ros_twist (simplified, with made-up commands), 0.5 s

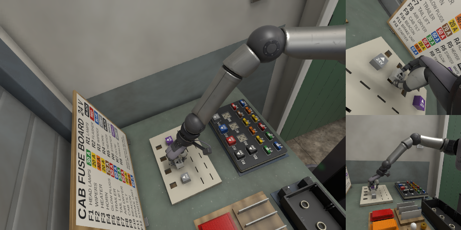R 641 -248 56, 0 0 -100, 100 3 0, 14, tips 13 21 104, 13 58 105, 5 38 54, -9 35 49. Base. Camera 643 93 737, -7 -64 -77, -92 33 -19

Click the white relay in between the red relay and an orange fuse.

twist: {linear: {x: -0.146, y: 0.003, z: 0.066}, angular: {x: 0.00, y: 0.00, z: -0.02}}
gripper: {position: 0.000}
thumb: {thumb_x: 0.000, thumb_y: 0.000, thumb_z: 0.000}
index: {index_x: 0.000, index_y: 0.000, index_z: 0.000}
middle: {middle_x: 0.000, middle_y: 0.000, middle_z: 0.000}
ring: {ring_x: 0.000, ring_y: 0.000, ring_z: 0.000}
cmd_vel: {linear: {x: 0.000, y: 0.000}, angular: {z: 0.000}}
